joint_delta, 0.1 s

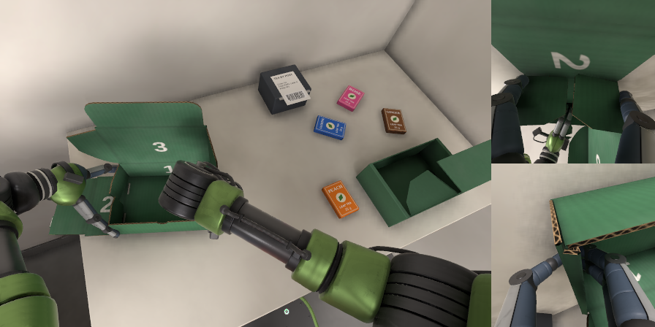R joints -44 14 72 -27 -102 -24, 475 60 25, 35 11 -93, 26 94 21, 4, tips 0 -16 143, 12 3 141, -12 5 144. L joints 27 17 58 57 -73 138, 529 272 29, -16 -65 -74, 97 -24 0, 126, tips 0 79 143, 12 -73 146, -12 -87 140. Torso joints 707. Base. Camera 245 84 636, 44 -19 -88, -28 -96 6

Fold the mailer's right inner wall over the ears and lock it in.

R492533443490478517496t500525487i500481488m500484492 L500499498502503498500t500493503i500501500m500514507 B500500500
